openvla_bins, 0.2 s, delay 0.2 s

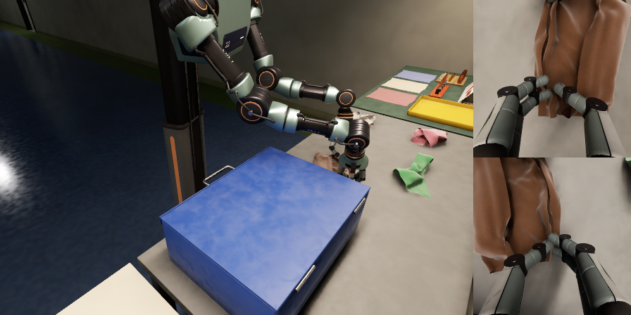R 410 80 996, 23 63 74, 93 7 -35, 0, tips 0 -7 146, 12 2 147, -12 5 147. L 429 -1 1122, 2 98 21, -99 -1 16, 5, tips 0 11 144, 12 -13 146, -12 -8 145. Base. Camera 1458, 0 -84 -54

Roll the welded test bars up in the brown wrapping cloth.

128 128 128 128 128 128 0 128 129 127 128 127 127 128 128 128 130 129 127 130 128 131 74 128 128 128 128 128 128 128 128 128 128 128 128
